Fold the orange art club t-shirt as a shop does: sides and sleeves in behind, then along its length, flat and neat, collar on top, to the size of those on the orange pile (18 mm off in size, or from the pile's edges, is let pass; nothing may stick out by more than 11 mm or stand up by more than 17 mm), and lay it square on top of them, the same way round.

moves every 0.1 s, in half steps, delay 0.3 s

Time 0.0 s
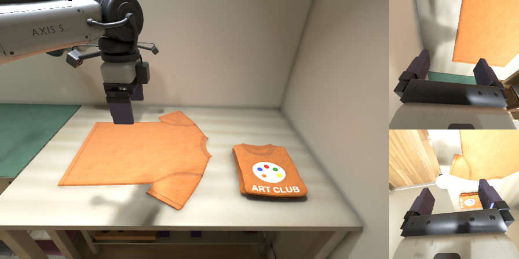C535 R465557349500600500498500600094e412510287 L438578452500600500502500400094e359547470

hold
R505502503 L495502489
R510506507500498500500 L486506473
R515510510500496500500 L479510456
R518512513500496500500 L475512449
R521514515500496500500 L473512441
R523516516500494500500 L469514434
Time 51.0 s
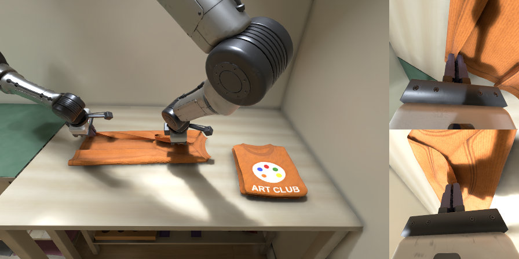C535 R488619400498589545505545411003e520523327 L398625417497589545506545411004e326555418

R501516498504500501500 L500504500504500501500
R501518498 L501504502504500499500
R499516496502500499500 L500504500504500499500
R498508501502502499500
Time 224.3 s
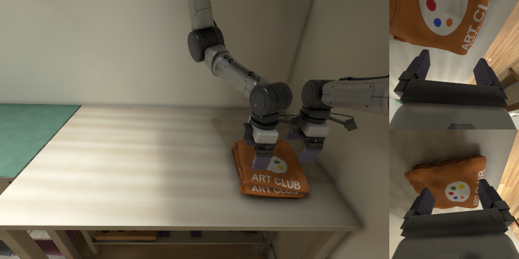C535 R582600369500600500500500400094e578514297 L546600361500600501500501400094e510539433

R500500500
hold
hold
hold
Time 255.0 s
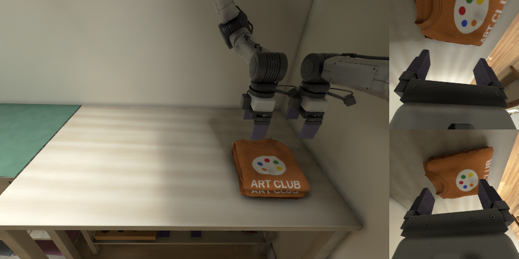C535 R581585378500600501500501400094e583516299 L546585377500600500499500400094e538532458

B500500437
B500500444
B500500455
B500500470
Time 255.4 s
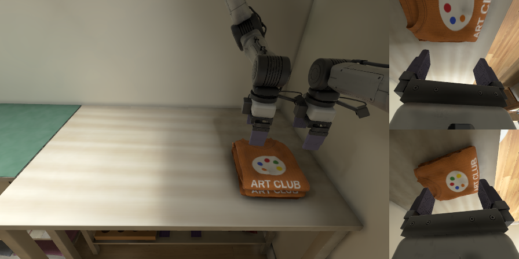C535 R580585365500600501484500401094e570516286 L545585368500600500483500401094e550532450

B500500487
hold
hold
hold
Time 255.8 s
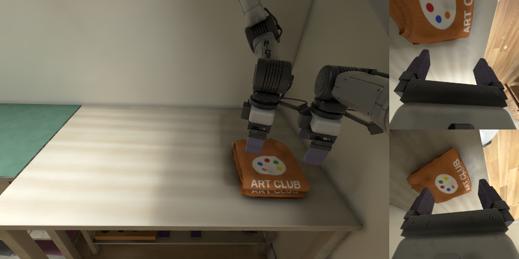C535 R577585352500600501471501404094e556516277 L543585361500600500470500405094e559532441

hold
R502506499502498499491 L501506498502498499491
R504512499502494499481 L502512493502494499482
R503522497504490499500 L505520488504490499500
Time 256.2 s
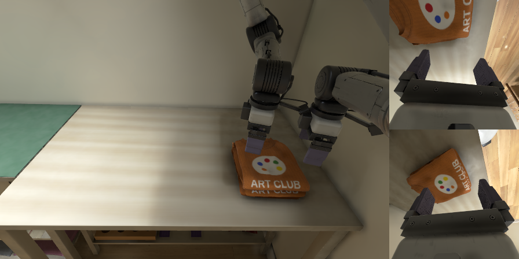C535 R577585352500600501470501404094e556517276 L543585361500600500469500405094e560532441

R506528498506488498474 L506528486506486498472
R507536496506484498500 L507536479508484500500
R510542497508482500483 L509544479508482500480
R510546497508482500500 L510546478508480498500
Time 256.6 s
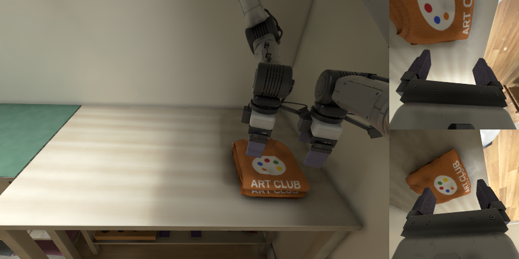C535 R578588352500600503475503403083e556517276 L544588360500600502474502404086e558533439

R510548497508482498490 L509548479508480498488
R508548498508482498500 L509546479508484498500
R507546496508484498490 L507544481508486498490e487504460
R505542496506490498500 L506540486504488499500e488502466
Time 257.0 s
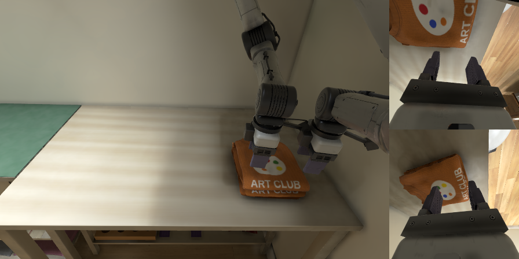C535 R580598352500600509489509401052e555519278 L546599355500600509489509401053e552536429

R503536497504494499500 L503536489502492499500e487502475
R502532499 L501534496
R501528498 L499530496
R499526498 L499526498
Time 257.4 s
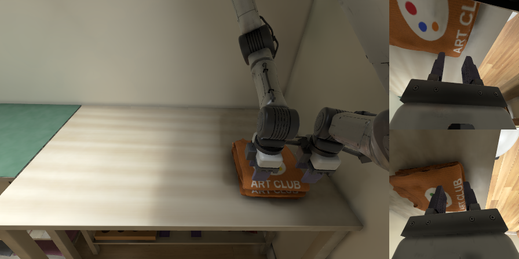C535 R581607351500599513499513401038e554520280 L548607351500599513499513401038e550537423

R499526498 L501524498
R499522498 L501522498
R500518500 L500518500
R500516500 L500516500
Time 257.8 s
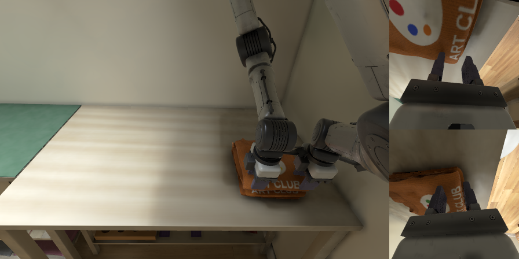C535 R581615350500599514500514401038e553523283 L548615350500599514500514401038e547538419

R500512500 L500512500
R499510498 L500510500
R500510500 L500508500
L500506500
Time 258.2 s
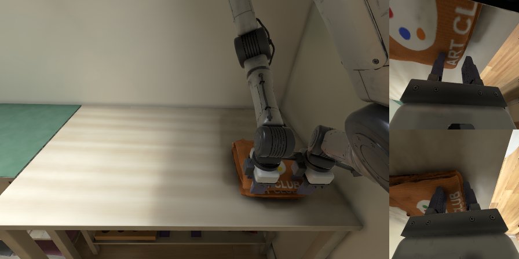C535 R581618350500599514500514401038e552524285 L548618350500599514500514401038e546538418

R500504500 L500504500
hold
hold
hold
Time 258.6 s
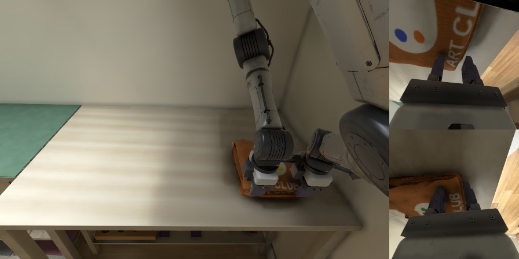C535 R581620350500599514500514401038e552525286 L548620350500599514500514401038e545538417

hold
R501500502498500501497 L500500500500500500497
R501500504499500502493 L501500502
R501500504502500501500 L499500504502500499500
R501500504504500501494 L499500504504500499489
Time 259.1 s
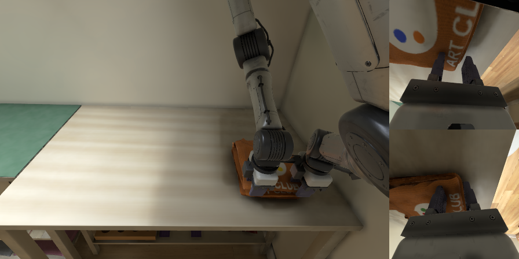C535 R581621350500599514500514401038e552525286 L548621350500599514500514401038e545538417

R499500502504500499500 L499500504504500501500
R499500504504500499496 L499500504504500501495
R499500504504500501500 L501500504504500499500
R501500504504500501496 L499500504504500499497
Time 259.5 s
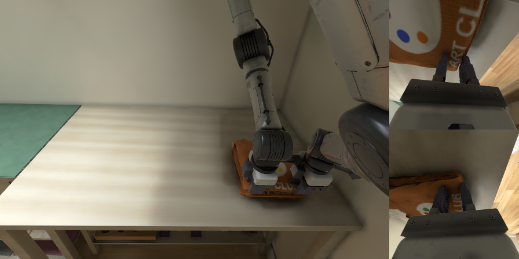C535 R582621351500599516500516401027e552525286 L548620351500599516500516401027e545538417

R499500504506500500500 L500500506506500500500
R500500506506500500496 L500500506508500500495
R499500504506500500500 L499500504506500500500
R502500506508500500495 L500500506506500500496
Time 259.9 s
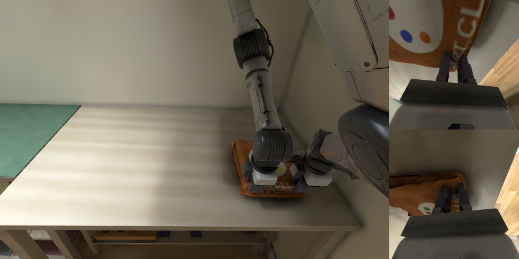C535 R582621352499598519500519402019e552525286 L548620352500598519500519402020e545538416

R500500506 L500500506506500500500
R499500504504500499497 L501500502504500501497
R500500506 L501502504
L499502504
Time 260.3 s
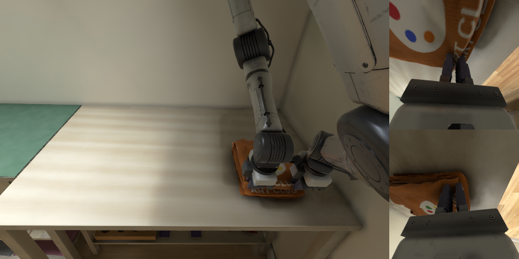C535 R582620353499597524500524403011e551525285 L548620353500597524500524403012e544538415

R499500504 L499500504
R499502504 L499500504
hold
hold
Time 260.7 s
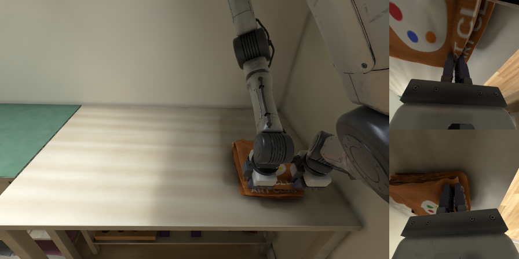C535 R581620354500597525500525403008e551525285 L548620354500597525500525403009e544538414

hold
R501500502
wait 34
R498498501 L500498500502500499500
R500496500502500499500
R499496498 L500496500
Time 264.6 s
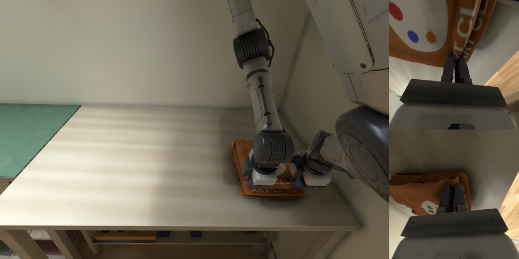C535 R582620354500597525500525403008e551526286 L548620354500597525500525403009e544538415

R499496498 L500494500
R499496496 L501496498
R500496494 L500498494
R502498493500500500495 L500498492
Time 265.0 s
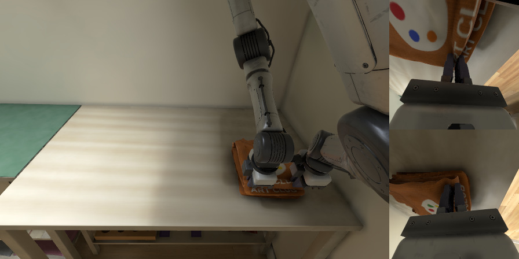C535 R581619354500597526500526403007e551525285 L548619354500596526500526404008e545538415

R502500493 L500498492
R502500493 L502500493
R502500491 L502500493e505496490
R502500491 L502500493
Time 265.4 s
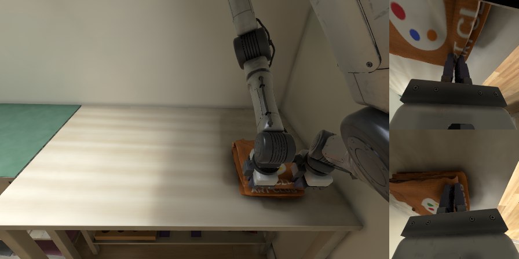C535 R582619353500597526500526403007e551525283 L548619352500596526500526404008e545537413

R500500494 L502500491
R500500494 L500500492
R500502494 L500500492
R502502493
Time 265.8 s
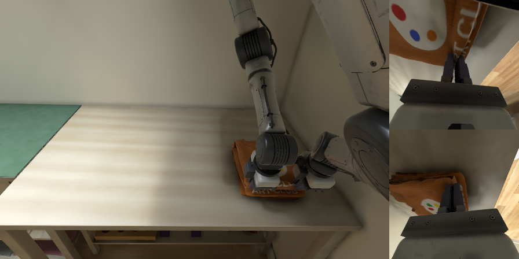C535 R582619351500597526500526403004e551524282 L548619351500596526500526404008e545536411

L501502496
hold
hold
hold
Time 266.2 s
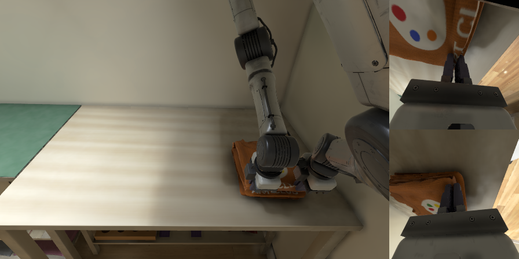C535 R582619350500596526500526404004e551524282 L549619350500596526500526404008e545536410

R499496498 L500496500
R501492498 L500492500
R501490496 L499490498
R501490498 L501490498
R501494496 L501492496
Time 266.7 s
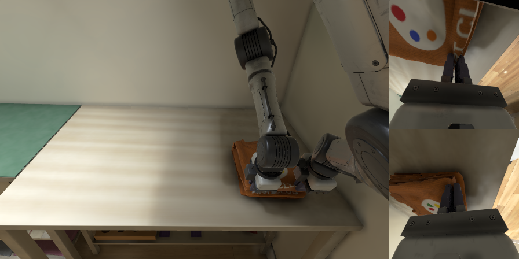C535 R582619350500597526500526403004e551524281 L548619350500596526500526404008e545536410

R501496496 L501496496498500501500
R499498496498500501500 L500498494
R501498496 L501498496
R501498496498500501500 L501498496498500501500
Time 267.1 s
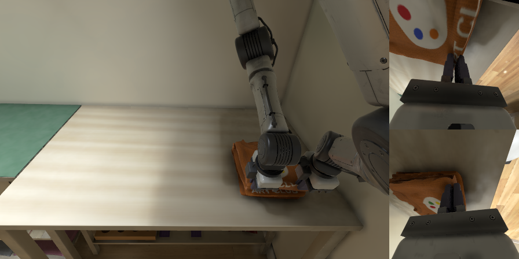C535 R582617349500597526500526403004e551523280 L549617349500596526500526404008e545536410

R500498494 L500498494
R500500494498500499500 L500500494
R502500493 L500500494498500499500
R500502494498500501500 L500502494
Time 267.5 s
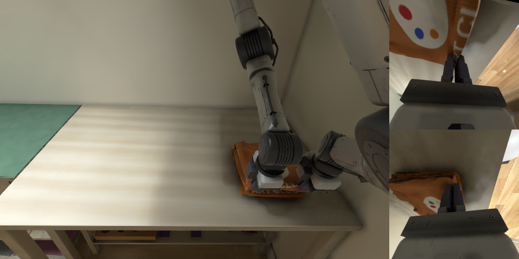C535 R583616348500597525500525403004e551522279 L549616348500597525500525403008e545536410

R501502496 L501502496498500501500
R501502496498500501500 L501502496
R501502496 L501502498
hold
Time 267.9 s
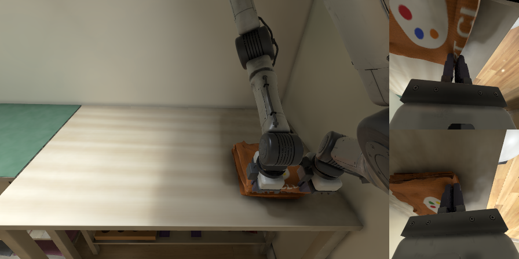C535 R583617347500597523500523403004e551522279 L549616347500597524500524403008e545536409

hold
hold
hold
hold
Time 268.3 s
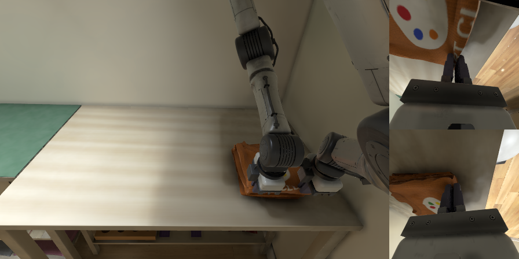C535 R583617346500597523500523403004e551522279 L549617346500597523500523403008e545536409

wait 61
L500500500498500501500
R502502499498500499500 L500502500
R502504499 L502504499498500499500
R499504498498500501500 L501504498498500499500
R499504496498500501500 L499504498
R501502498498500501510 L500504500498500501506
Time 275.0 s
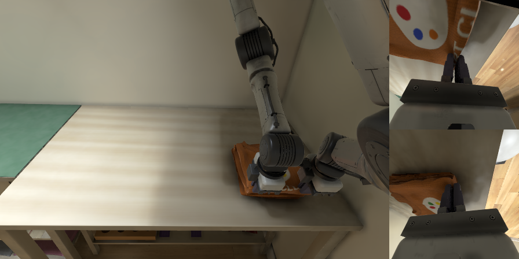C535 R583617346500598522500522402004e551522279 L549617346500597522500522403008e545536409

R501502498 L500502500
R501500498499500498520 L499500498498500501516
R500500494498500499500 L500500494
R500500492496500501524 L500500492498500499512
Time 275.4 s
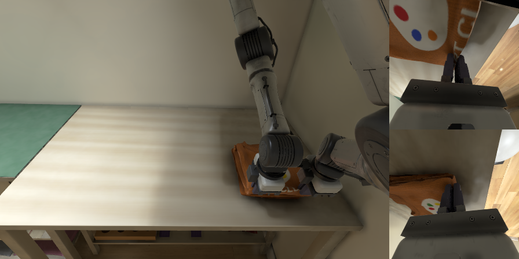C535 R583618345500598521500521402004e551522280 L549618346500598521500521402009e545536409

R501500487494500502500 L501500487494500500500e507496496
R500500485494500500516 L499500484492500500511e511494495
R500500485494500500500 L502500485494500500500e507496496
R499498490494498500505 L501498489494500500505e502498501
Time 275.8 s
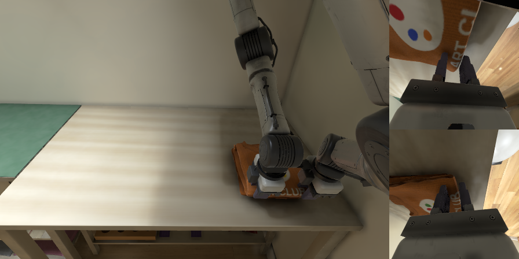C535 R583618344500598519500519402032e551522279 L549618344500598519500519402034e545536409

R500494494494500500500 L500494494494500500500
R501490496494500500504 L499490498494500500504
R499484498494500500500 L500484500
R500476500496500499503 L501476502496500499503
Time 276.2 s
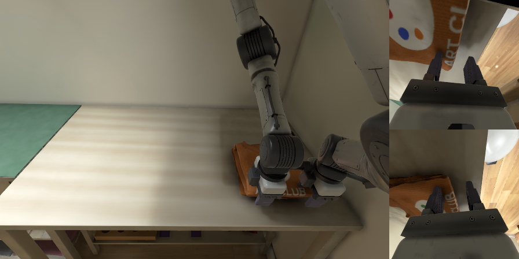C535 R583617341500599514500514401048e552521278 L549618342500599514500514401048e546535409

R499470502496500501500 L500470500494500500500
R499468502496500501503 L499468502496500501503
R499466504496500499500 L499466504496500501500
R499466504496500499506 L499466504496500499505
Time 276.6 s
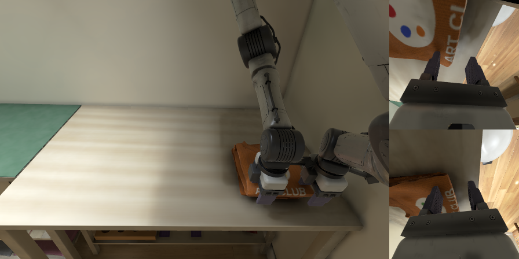C535 R583614341501599510500510401055e552520277 L549614341501599510500510401055e548535412

R499468511496500501500 L499468511496500499500
R499470519496500501505 L499470517496500501505e519496530
R499468534496500501500 L498470530
R498466542496500501505 L496468538498500501506
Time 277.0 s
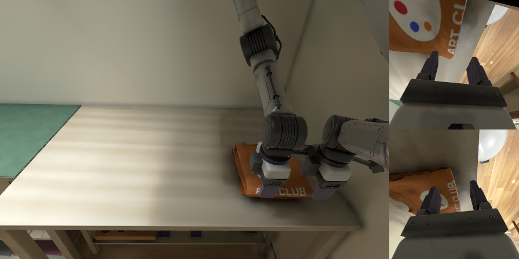C535 R583606342501600507500507400064e554517275 L549606342501600506500506400063e551536419

R496468553 L495466547496500501500
R498468559498500499505 L496468553496500499505
R499468563496500499500 L496468557
R497470563496500501505 L496470557498500501505
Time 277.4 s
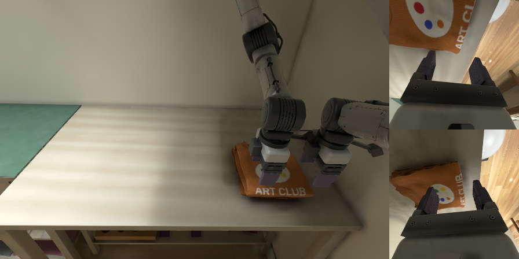C535 R582598349500600504500504400074e558517279 L548598349500600504500504400074e554535429

R499472561498500501500 L496472557e511490561
R498474557498500501505 L495476555498500501505e510488557
R498478551 L497480547
R498482544498500501505 L496484538498500501505
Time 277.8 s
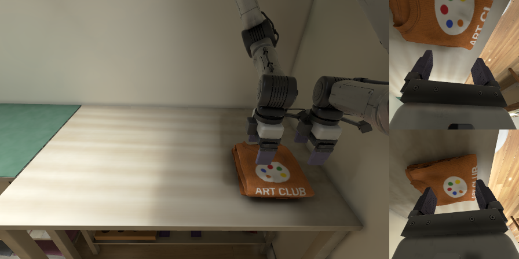C535 R582592363500600502500502400084e563518289 L547591362500600501500501400084e556534444

R501488531 L498488528
R499492519 L499492517
R498496509 L500496508
hold
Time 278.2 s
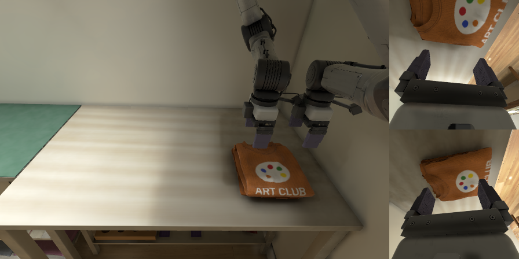C535 R581587373500600500500500400094e565518296 L547587371500600500500500400094e557532452

hold
hold
R502506499 L500506500
R502514499 L500514500
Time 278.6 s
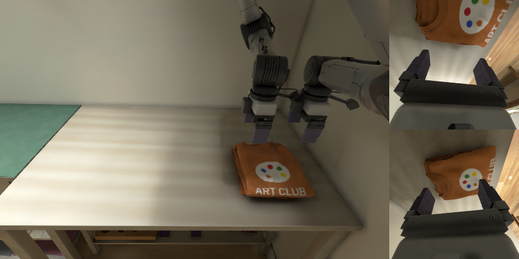C535 R581586376500600500500500400094e566518298 L546586374500600499500499400094e557532455

R500526500 L502526501
R500534500 L503534503
R502542499 L504542505
R502548501499500498500 L504548505e495504495
R502552499 L503550503e496504493
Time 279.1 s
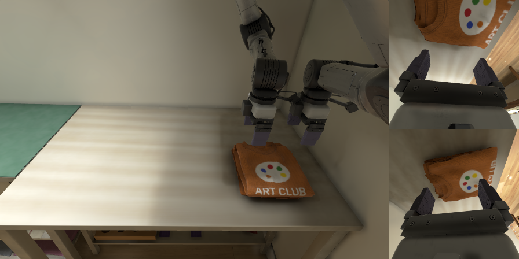C535 R582590376500600500500500400094e564520300 L547590374500600500500500400094e555533455

R502552501 L505550505
R500550500 L504550505
R500546500 L503548503
R502540499500500500500 L502540501
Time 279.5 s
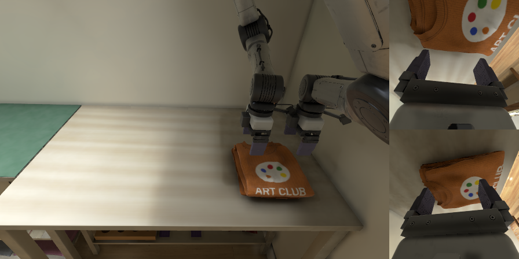C535 R582600376500600500500500400094e562522303 L548600375500600500500500400094e554533454

R502532499 L502532501
R502526501 L501526502
R501522502 L500522500
R498520501 L500520500
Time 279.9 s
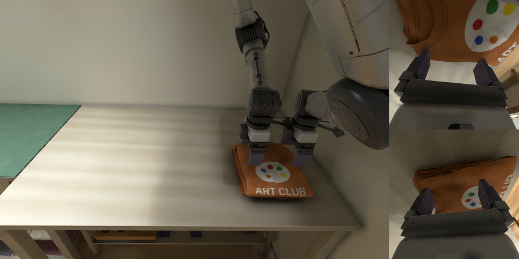C535 R582610376500600500500500400094e560526307 L548610375500600500500500400094e552535452

R499518498 L500518500
R500516500 L500516500e502500491
R501514502 L500514500
R500510500 L502508499
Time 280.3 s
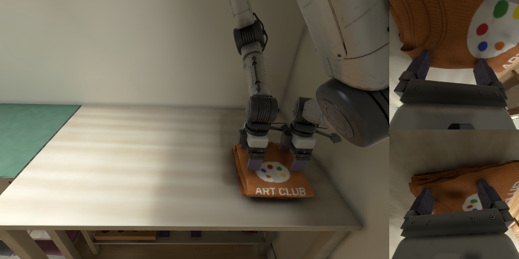C535 R582615376500600500500500400094e558527310 L548615375500600500500500400094e550536451

R500506500 L498506501
hold
hold
hold
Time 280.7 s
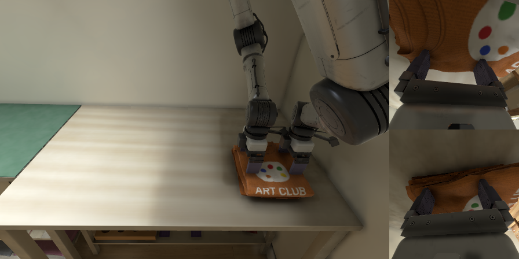C535 R582619376500600500500500400094e557528312 L548618375500600500500500400094e550537449

R498500501
R499500502 L499500504
R499500504
R500500506 L498500507
R498500507 L498500507
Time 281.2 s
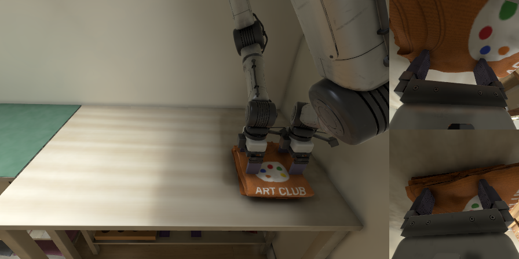C535 R582619376500600500500500400094e557528312 L548619376500600500500500400094e550537450

R498500509 L498502507
R498500509 L497502505
R500500506 L498500507
R500500506 L498500507
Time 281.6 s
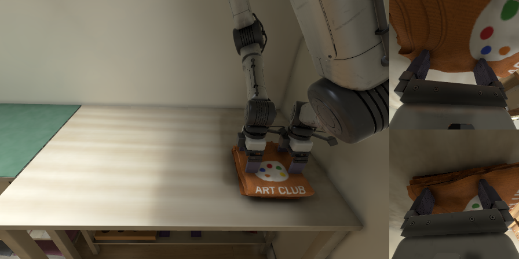C535 R582619377500600500500500400094e557528314 L548619377500600499500499400094e549537451

R498500507 L498500507
R498500507 L497500505
R498502507 L497500505
R500502506 L500500506
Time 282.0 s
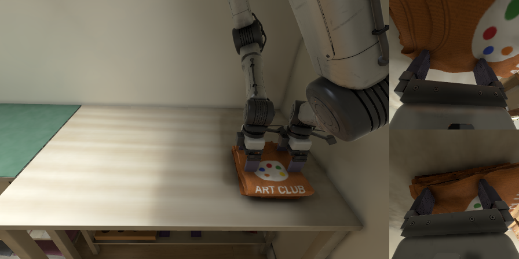C535 R582619379500600500500500400094e557528315 L548619378500600499500499400094e549536452

R500500506 L500500506
R500500506 L499500504
R499500504 L497500505
R499500504 L497502505
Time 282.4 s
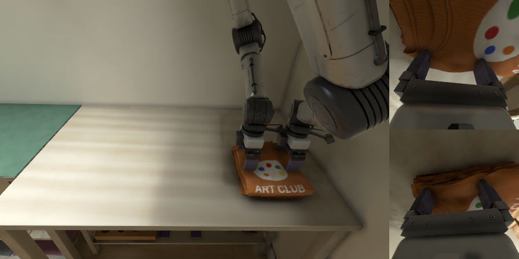C535 R582619380500600500500500400094e557529316 L547619379500600499500499400094e549536453

R499500504 L499502504
hold
R499500502
hold
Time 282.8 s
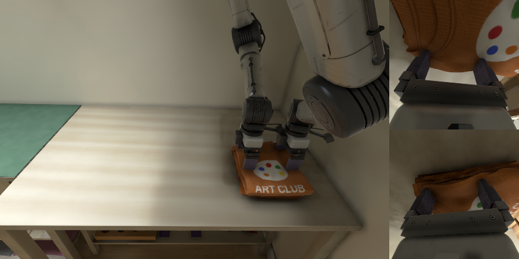C535 R582619381500600500500500400094e557529317 L547619380500600499500499400094e549536454

hold
hold
hold
R500494500 L498492501
R500486500500502500500 L498484501502502499500
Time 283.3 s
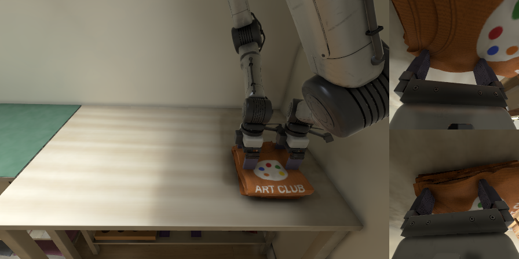C535 R582619381500600500500500400094e557529317 L547619380500600499500499400094e549536454

R502478499500504500500 L501478502
R502472499500504500500 L502474499500504500500
R500474500500504500500 L502474499500506500500
R499478498498506501496 L500478500500506500496
